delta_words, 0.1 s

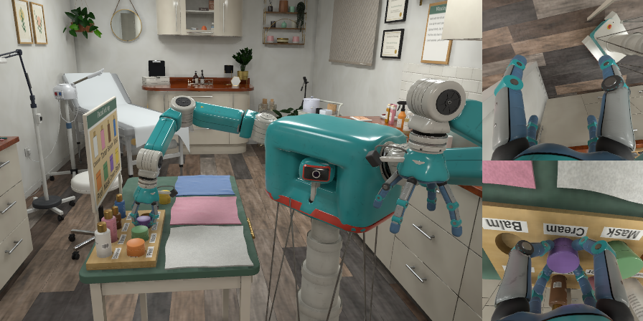R -315 563 1145, -13 99 -3, -54 -10 -84, 40, tips 0 -26 123, 27 0 122, 0 28 123, -27 0 123. L 324 291 631, 0 100 0, -66 -1 75, 126, tips 0 73 123, 73 0 123, 0 -73 123, -73 0 123. Base. Camera 1426, 1 29 96, 100 -2 0

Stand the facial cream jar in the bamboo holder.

R right 0 close 19t500505498i494500498m499492497r507500498 L right 0 B500500500
